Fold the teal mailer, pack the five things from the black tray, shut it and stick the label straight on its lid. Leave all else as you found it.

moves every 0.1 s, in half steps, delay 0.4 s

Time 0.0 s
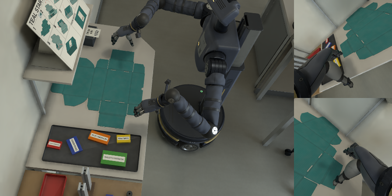C557 R495843569500600500400500505096t515488623i521606624m504606625r487607622l472604602e549817640 L532849455500600500600500495096t515512623i521394624m504394625r487393622l472396602e615851432

hold
R500496500 L500496500
R500488500e500488500 L500488500e500490500
R500478500e500478500 L500478500e502478501
R502468501e500468500 L502468501e502468501
R502460501e500460500 L502460501e500460500
R499450502e500454500 L500450500e497452498
R499446502e498450499 L500446500e496448495
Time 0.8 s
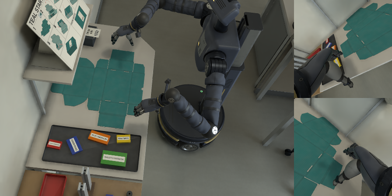C557 R495841569500600500400500505096t515488623i521606624m504606625r487607622l472604602e549816640 L532847455500600500600500495096t515512623i521394624m504394625r487393622l472396602e615850432

R500454500e500456500 L500456500e498456499
R500458500e500460500 L500458500e500460500
R500462500e500462500 L500460500e500460500
R500460500e500460500 L500460500e500460500
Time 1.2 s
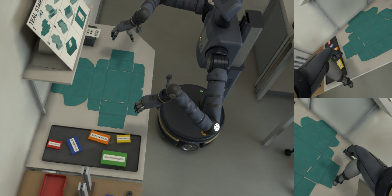C557 R495831569500600500400500505096t515488623i521606624m504606625r487607622l472604602e549807640 L532838455500600500600500495096t515512623i521394624m504394625r487393622l472396602e615841432

R502460501e500458500 L502458501e500460500
R502460501e500460500 L502460501e500460500
R500464500e500464500 L500462500e500462500
R500464500e500464500 L500464500e499464502
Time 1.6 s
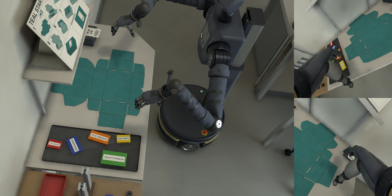C557 R495822569500600500400500505096t515488623i521606624m504606625r487607622l472604602e549798640 L532828455500600500600500495096t515512623i521394624m504394625r487393622l472396602e614831431

R500462500e500462500 L500462500e500462500
R500462500e500462500 L500462500e500462500
R500462500e500462500 L500462500e500462500
R500462500e500462500 L499462502e500462500
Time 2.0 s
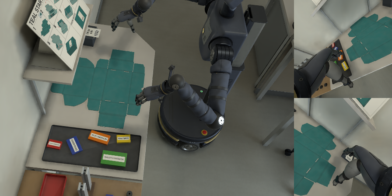C557 R495813569500600500400500505096t515488623i521606624m504606625r487607622l472604602e549789640 L532820455500600500600500495096t515512623i521394624m504394625r487393622l472396602e614823431

R500460500e500460500 L499460502e500462500
R500460500e500460500 L500460500e500462500
R502462501e500462500 L502464501e502464501
R502462501e500462500 L502462501e502462501
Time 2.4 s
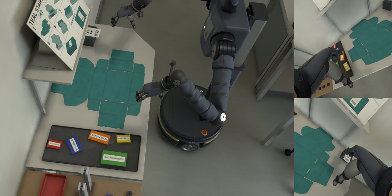C557 R495805569500600500400500505096t515488623i521606624m504606625r487607622l472604602e549781640 L532811455500600500600500495096t515512623i521394624m504394625r487393622l472396602e614814431

R500464500e500462500 L500464500e503462502
R500472500e502468501 L500472500e504470505
R500484500e502480501 L500484500e502482504
L500492500
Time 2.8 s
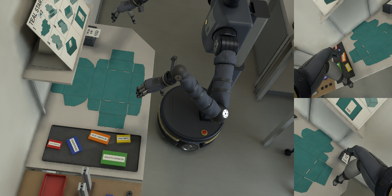C557 R495796569500600500400500505096t515488623i521606624m504606625r487607622l472604602e549772640 L532803455500600500600500495096t515512623i521394624m504394625r487393622l472396602e614806431

L500498500
hold
hold
hold
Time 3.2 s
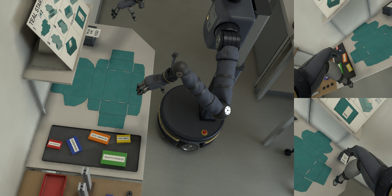C557 R495791569500600500400500505096t515488623i521606624m504606625r487607622l472604602e549765640 L532798455500600500600500495096t515512623i521394624m504394625r487393622l472396602e615799432

hold
R501500498498500499500
R503502495494500499500
R504504489490502497500e500502500
R507508481484504495500e501500503
R511510474479504492500e501502503
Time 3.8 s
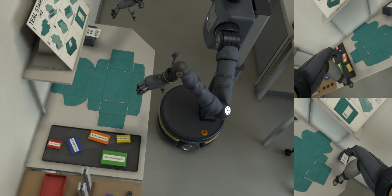C557 R495791569500600500400500505096t515488623i521606624m504606625r487607622l472604602e549765640 L532798455500600500600500495096t515512623i521394624m504394625r487393622l472396602e615799432

R514512469474504489500e501506503
R515512463469506489500e504508509
R520512458464508486500e503510507
R525510454458510480500e504510509
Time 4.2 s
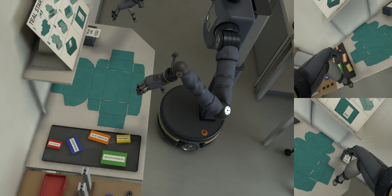C557 R496792566502600492400503506096t515488623i521606624m504606625r487607622l472604602e549766641 L532798455500600500600500495096t515512623i521394624m504394625r487393622l472396602e615799432

R528506449454514475500e504512509
R530500446450518470500e503512507
R533496445447520464500e506514513
R533488445444522457500e506516510
